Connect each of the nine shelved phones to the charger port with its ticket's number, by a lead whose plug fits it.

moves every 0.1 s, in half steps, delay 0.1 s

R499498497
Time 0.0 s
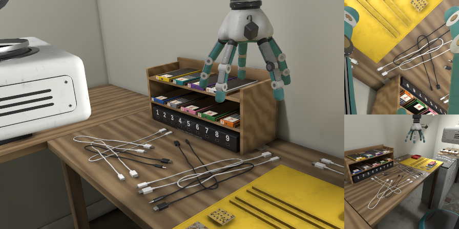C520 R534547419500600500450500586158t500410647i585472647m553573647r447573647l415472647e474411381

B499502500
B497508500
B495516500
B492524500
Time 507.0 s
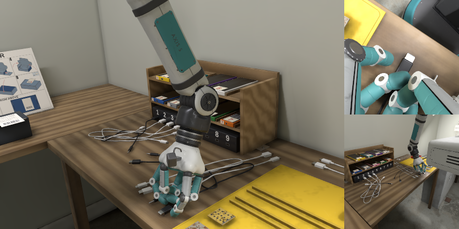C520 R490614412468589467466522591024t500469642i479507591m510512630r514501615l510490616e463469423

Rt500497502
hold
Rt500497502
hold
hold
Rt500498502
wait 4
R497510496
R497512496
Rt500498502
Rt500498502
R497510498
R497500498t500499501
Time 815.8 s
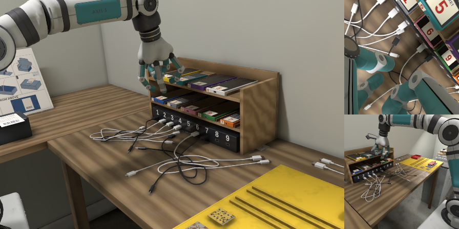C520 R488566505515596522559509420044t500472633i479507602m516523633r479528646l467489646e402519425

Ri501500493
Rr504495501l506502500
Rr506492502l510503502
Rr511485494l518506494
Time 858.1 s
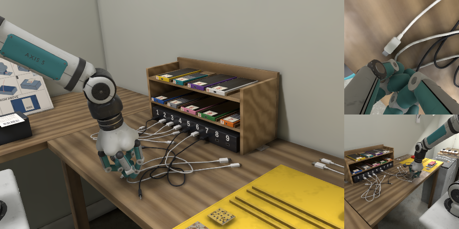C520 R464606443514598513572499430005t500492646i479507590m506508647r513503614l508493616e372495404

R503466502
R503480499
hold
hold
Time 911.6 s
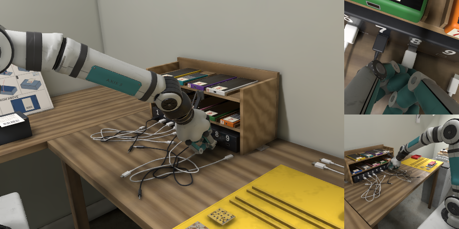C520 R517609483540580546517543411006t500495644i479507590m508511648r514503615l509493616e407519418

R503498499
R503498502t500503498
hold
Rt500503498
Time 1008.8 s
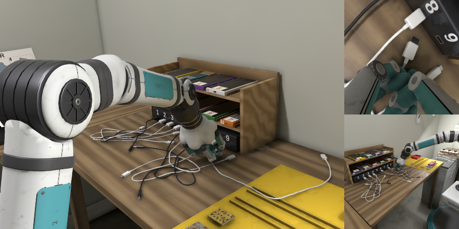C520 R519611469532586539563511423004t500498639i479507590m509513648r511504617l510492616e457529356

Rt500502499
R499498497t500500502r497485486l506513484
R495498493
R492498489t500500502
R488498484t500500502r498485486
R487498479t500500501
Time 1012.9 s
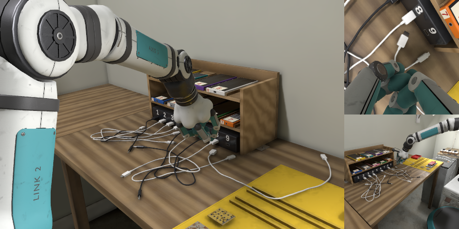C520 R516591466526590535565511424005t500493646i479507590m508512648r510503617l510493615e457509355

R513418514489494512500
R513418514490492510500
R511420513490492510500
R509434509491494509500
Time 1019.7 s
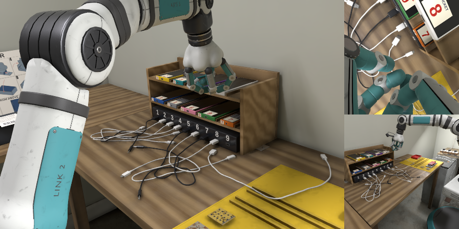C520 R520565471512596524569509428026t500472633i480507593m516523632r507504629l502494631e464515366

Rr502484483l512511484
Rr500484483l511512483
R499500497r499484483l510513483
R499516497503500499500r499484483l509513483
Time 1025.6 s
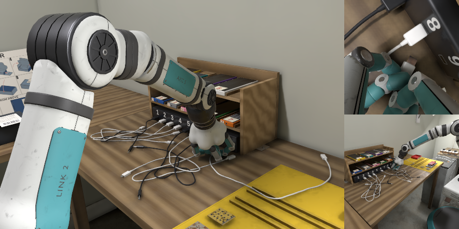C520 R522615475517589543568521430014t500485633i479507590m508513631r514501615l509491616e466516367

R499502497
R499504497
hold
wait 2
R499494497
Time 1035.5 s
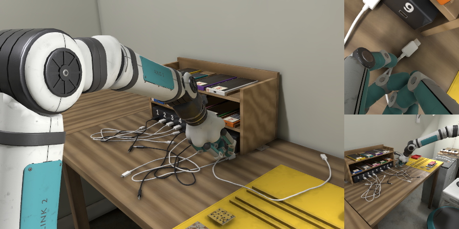C520 R525606460541585534545514412023t500477646i479507590m512516647r514501615l509492616e456521352

Re495536493
Re495538493
Re495538493
Re497538494
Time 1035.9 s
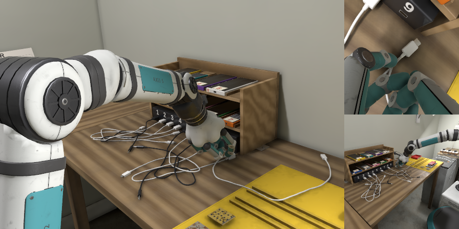C520 R525606460541585534545514412023t500477646i479507590m512516647r514501615l509492616e455527351

Re496538495
Re497538496
Re497538496
Re497538496
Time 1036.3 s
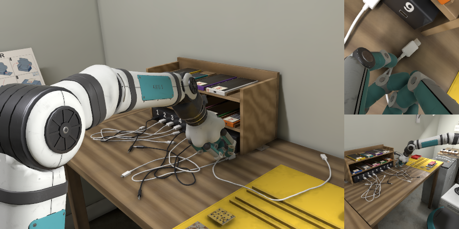C520 R525606460541585534545514412023t500477646i479507590m512516647r514501615l509492616e454538349

Re498540499
Re498540499
Re498540499
Re500540500
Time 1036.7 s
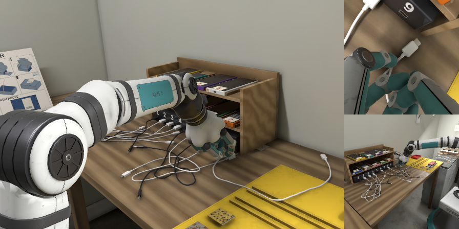C520 R525606460541585534545514412023t500477646i479507590m512516647r514501615l509492616e454546348

Re500540500
R501500498e499534502
Re499526502
Re499520502
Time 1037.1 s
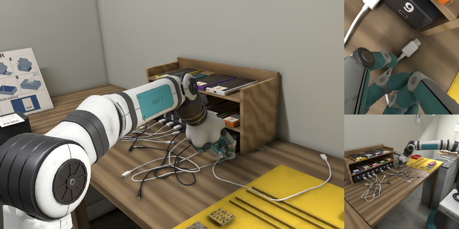C520 R525606460541585534545514412023t500477646i479507590m512516647r514501615l509492616e454554348

Re499516502
hold
Re499508502
hold
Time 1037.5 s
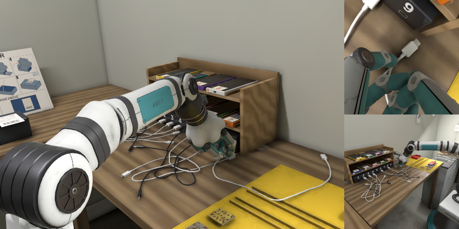C520 R525606461541585534545514412023t500477646i479507590m512516647r514501615l509492616e454556348

hold
hold
hold
R500500500499508497500t500501499r499496496l502504496
R500502504499516497500
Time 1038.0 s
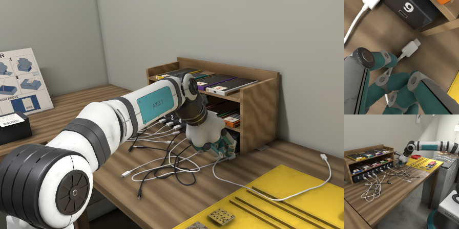C520 R525606461541585534545514412023t500477646i479507590m512516647r514501615l509492616e454557348

R501504510499524497500
R503504511499530497500t500501499r499496496l502504496
R503506511499532497500t500501499
R503504511499532497500t500501499
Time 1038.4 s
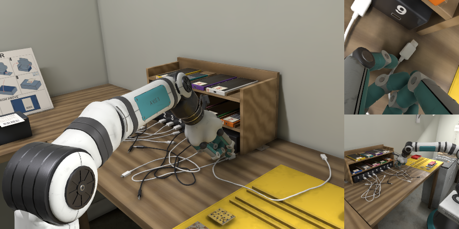C520 R526607462547584526529512405022t500478645i479507591m512516647r514502615l509492617e455558353

R503506511499530497500t500501499
R503508511499528497500t500501499
R502510508498520499500t500501499
R504512505500510500500t500501499
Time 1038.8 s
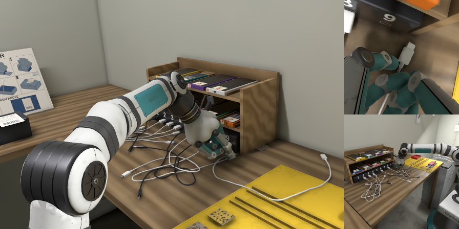C520 R527609465553583513507511401021t500479644i479507591m512516647r514502615l509492617e457561362

R504510500
R501506498
R499502497
hold
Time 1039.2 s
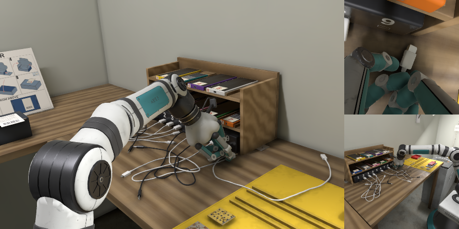C520 R528611466554584511502511401020t500480643i479507591m512516647r514502615l509492617e457562364

R501498498
hold
hold
hold
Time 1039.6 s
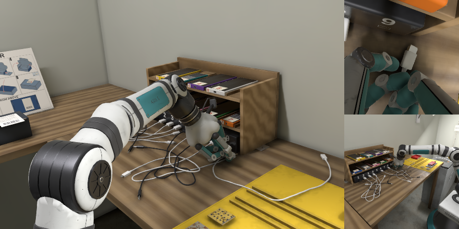C520 R528611466554584511502511401020t500480643i479507591m512516646r514502615l509492617e457562364

Rt500502502m499498500
R499498497
Rm499498500
Rt500502501m498498500
Rt500502501
Rt500502501m498498500
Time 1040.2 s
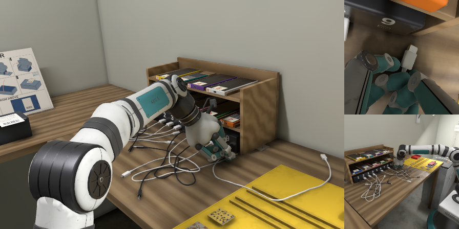C520 R528611466554584511502511401016t500483645i479507591m510514647r514502615l509492617e457562364

Rt500502501m499498500
Rt500502501m499498500
Rt500503501m499498500
Rt500504500m499498500
Rt500505499m498498500
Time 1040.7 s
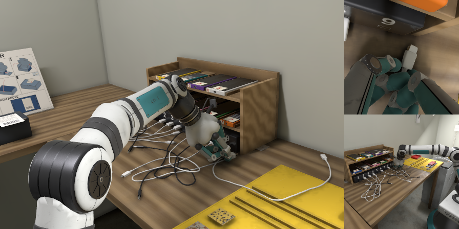C520 R528611466554584511502511401013t500486647i479507591m509512647r514502615l509492617e457562364

Rt500507497
Rt500508496m498498500
Rt500508496m498498499
Rt500508496m498497499
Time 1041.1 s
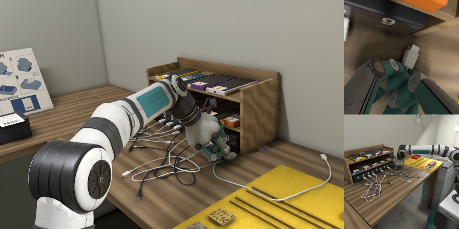C520 R528611466554584511502511401006t500493644i479507591m507510647r514502615l509492617e457562364

Rt500508496
hold
R499496497l502504496
R499492497
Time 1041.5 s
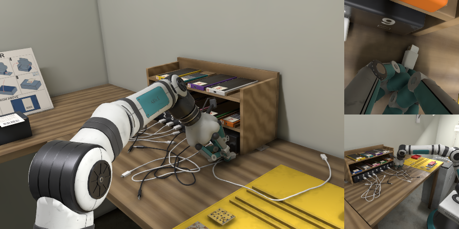C520 R528611466554584511502511401005t500495644i479507591m507510648r514502615l508492617e457562364

R499486497m499496498
R499486497t500505497
R499490497
hold
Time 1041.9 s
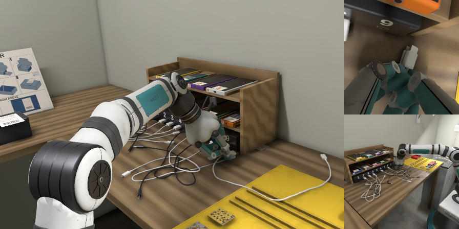C520 R528609466554584511502511401005t500495644i479507591m507511648r514502615l508492617e457562364

hold
hold
R495498504497496496500
R491498511496490495500
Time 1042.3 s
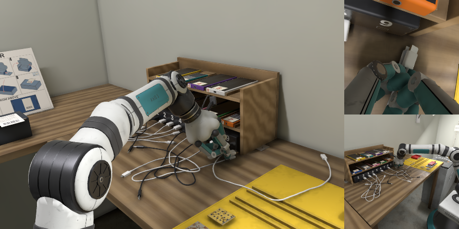C520 R528609466554583511503511401005t500495644i479507591m507511648r514502615l508492617e457562364

R489498516493484492500
R486496522492480489500
R483498523492480489500
R486500522494480490500
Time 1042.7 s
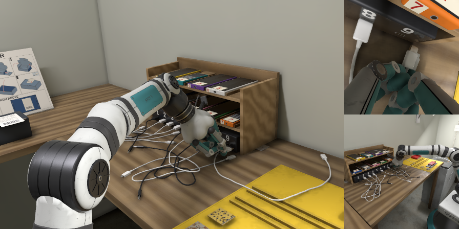C520 R525609471559580514517504402005t500495644i479507591m507511648r514502615l508492617e456563366

R489500516496484491500
R492502510497488494500
R497500505
hold
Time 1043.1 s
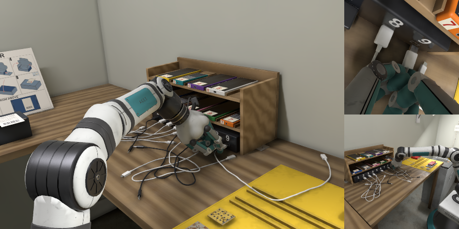C520 R523610474561577517527500404005t500495644i479507591m507511648r514502615l508492617e455563366

hold
hold
R501498498
R503498499
hold
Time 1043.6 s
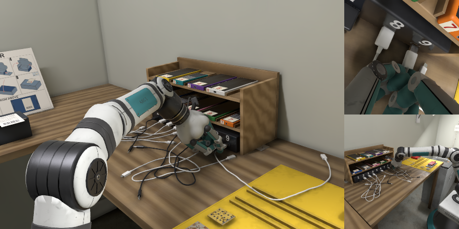C520 R524610475561577517527500404005t500495644i479507591m507511648r514502615l508492617e455563366

R500498500
R502498501
hold
R503498499
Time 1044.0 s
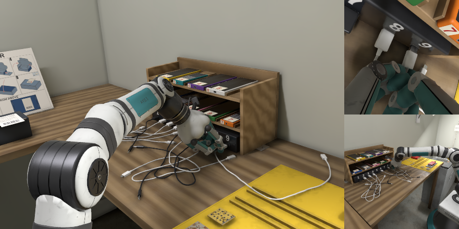C520 R524610475561577517527500404005t500495644i479507591m507511648r514502615l508492617e456563367

hold
R503498499t500501499
Rt500500499
R504496500
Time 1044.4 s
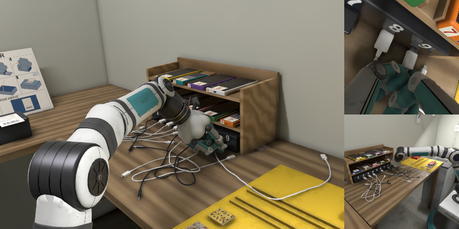C520 R524610475561577517527500404005t500495644i479507591m507510647r514502615l508492617e456564367

Rt500501499
Rt500503498
R503498499499500497500t500505497
hold
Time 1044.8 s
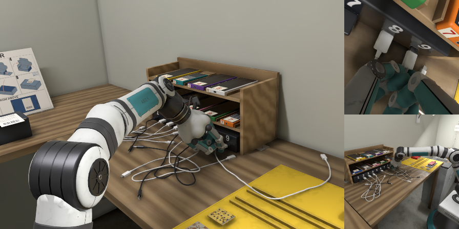C520 R524610475561577517527500404005t500495643i479507591m506510647r514502615l508492617e456564367

hold
R503498499
hold
hold
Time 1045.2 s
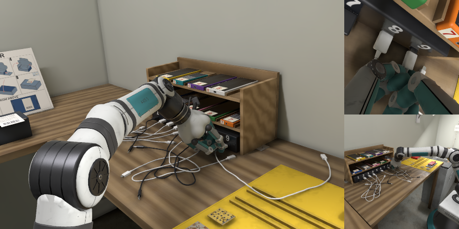C520 R525610475562577517527499404005t500495643i479507591m506511647r514502615l508492617e456564367

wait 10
R503496502
R504496500498500499500
R504498500497500496500
R506500501
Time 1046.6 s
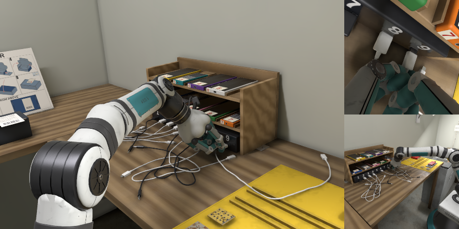C520 R525610475562577516527498404005t500496643i479507591m506511647r514502615l508492617e456564368

R506502501498500499500t500502499
R505500503498500499500t500504498
R505500503497500496500t500505497
R505498503t500507496
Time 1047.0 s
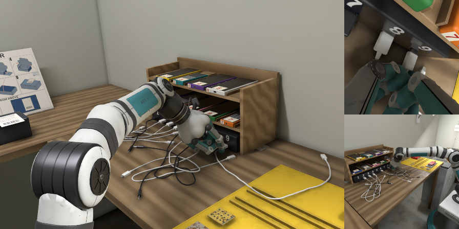C520 R525610476563576515527496404005t500496642i479507591m506511647r514502615l508492617e456565369

R507498504499500497500
R508496502499500497500t500503498l502504496
hold
R508498502498500499500
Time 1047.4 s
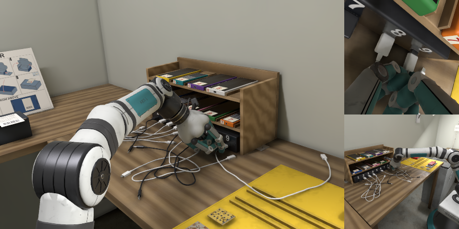C520 R525610476564576513526495404004t500498641i479507591m505513648r514502615l508493617e456565370

hold
R509500500
hold
hold
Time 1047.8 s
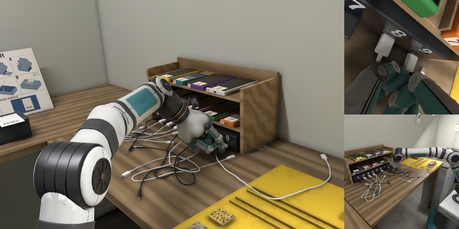C520 R525610476564576512526493404004t500498641i479507591m505513648r514502615l508493617e456565371

hold
R508496502501500498500t500498500r498493494l503506494
R508496502499500497500t500495501
Rt500494502
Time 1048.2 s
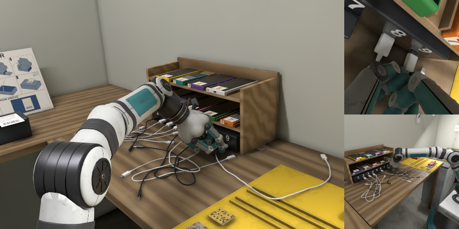C520 R525610476564575512526493404004t500498641i479507591m505513648r514502615l508493617e456565371

R509498500499500497500t500496501
R509500500499500497500t500499500
R509504500499500497500t500502498
R508502502499500497500
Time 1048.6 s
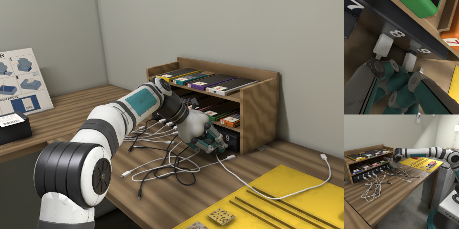C520 R525610476566575511526492404004t500496639i479507591m504512647r514502615l508493617e456566371

R507500504498500499500
R507498504498500499500
R507498504499500497500
R507496504499498497500
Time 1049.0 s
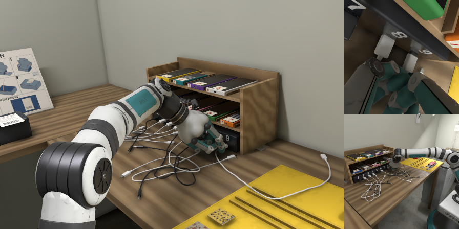C520 R525610476566574510526490404004t500497638i479507591m503512647r514502615l508493617e456566372

R508496502499498497500
R509496500499500497500
R509498500499500497500t500507497
Rt500510493
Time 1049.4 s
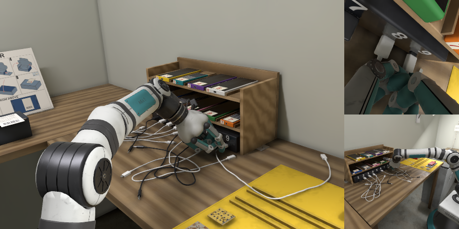C520 R525610477567573509526488404004t500497638i479507591m503513647r514502615l508493617e456566372

R508500502t500511493
R508500502500500500500
R506500501l503506494
Rt500507495
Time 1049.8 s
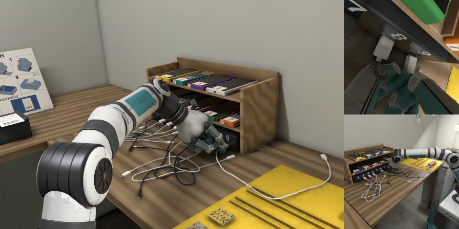C520 R526610477568573509526488404004t500500637i479507591m504516648r514503615l508494617e456567373

hold
hold
R506498501
hold
R508498502498498499500
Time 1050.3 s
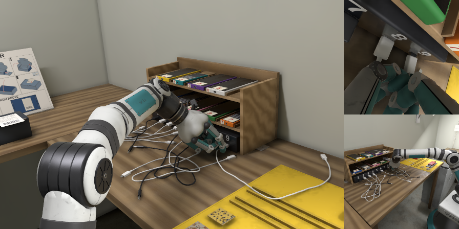C520 R526610477568573509526488404005t500501637i479507590m504516648r514503615l508494617e456567373

R508500502
R507502504499500497500
R507504504
hold
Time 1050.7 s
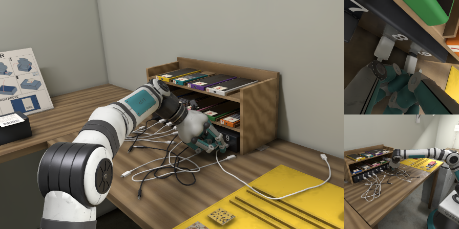C520 R526610477569572508525486404005t500501637i479507590m503516648r514503614l508494616e456567374

R507502504
R506500506498498499500
R506498506
R507498504499500497500
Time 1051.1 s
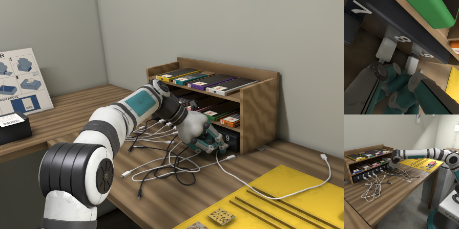C520 R526611477569572507526485405006t500501637i479507590m503517648r514503614l508494617e456568375

R507496504
R507498504
hold
R508500502
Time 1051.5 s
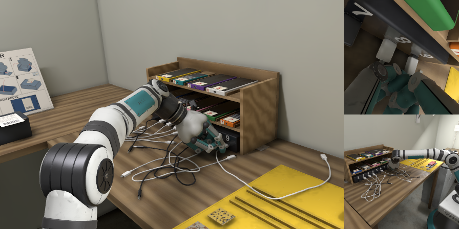C520 R526610477569572506525484404006t500502636i479507590m503517648r514503614l508494617e456568375

hold
hold
hold
R509498505
hold
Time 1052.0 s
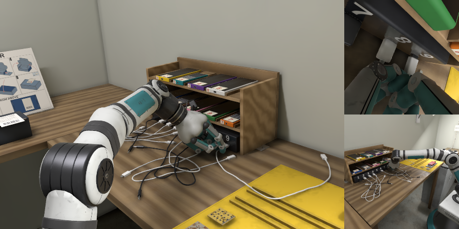C520 R526610478569572506525484404006t500501636i479507590m502517648r514503614l508494616e456568375

hold
R511500504
hold
R510502506
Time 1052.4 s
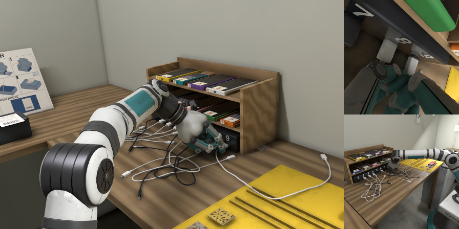C520 R526611478569572506525484404006t500502636i479507590m502517648r514503614l508494616e456568375

Rt500497502r498493494l503506493
R510500506t500496502
R510498506t500494503
Rt500493503
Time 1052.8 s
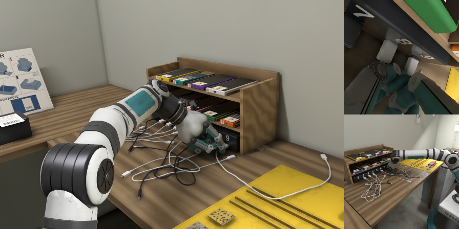C520 R526611478569572506525484404006t500501635i479507590m501517648r514503614l508494616e456568376

Rt500493502
Rt500494502
Rt500499503r498493494
Rt500500504
